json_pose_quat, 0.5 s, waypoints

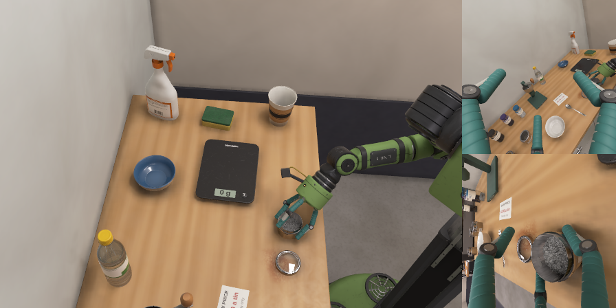R 296 -356 44, 80 -3 -60, -33 -86 -40, 78. L 453 53 475, 16 -98 -10, -99 -16 2, 102. Camera 838 -26 1120, -43 -44 -79, -75 67 4
{"right": {"position": [0.296, -0.356, 0.044], "rotation": [0.108, -0.861, 0.244, -0.434], "gripper": 0.078}, "left": {"position": [0.453, 0.053, 0.475], "rotation": [0.441, 0.570, -0.475, 0.505], "gripper": 0.102}}

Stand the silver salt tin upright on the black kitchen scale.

{"right": {"position": [0.298, -0.384, 0.084], "rotation": [0.110, -0.860, 0.242, -0.435], "gripper": 0.058}, "left": {"position": [0.453, 0.053, 0.474]}}
